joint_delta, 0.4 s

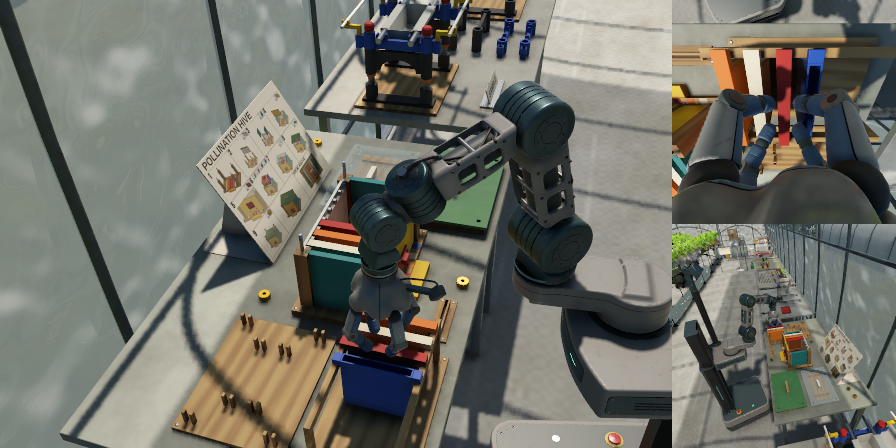R joints 10 -38 8 111 0 62 -2, 525 125 152, 0 0 -100, 87 50 0, 39, tips 0 -29 158, 30 0 158, 0 29 157, -29 0 158. Torso joints 586. Base. Camera 485 931 1061, 10 -77 -62, -99 -7 -7

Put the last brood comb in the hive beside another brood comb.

R501498520521500459501465t500514500i482500500m500484500r517500500 B500500500
